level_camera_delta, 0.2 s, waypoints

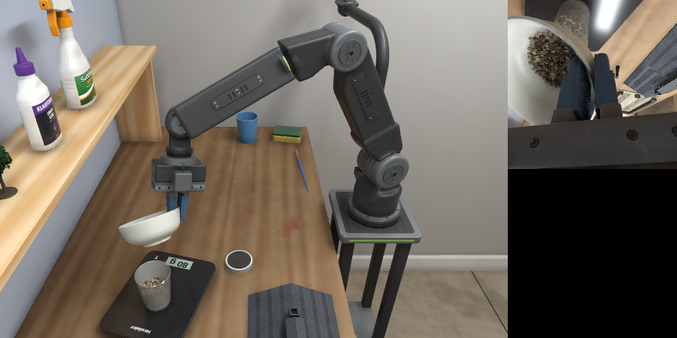R -152 516 624, -9 93 -35, 92 21 32, 9. Camera 698, 0 55 83, 100 0 0

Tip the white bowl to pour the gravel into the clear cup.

R513502451485498493491
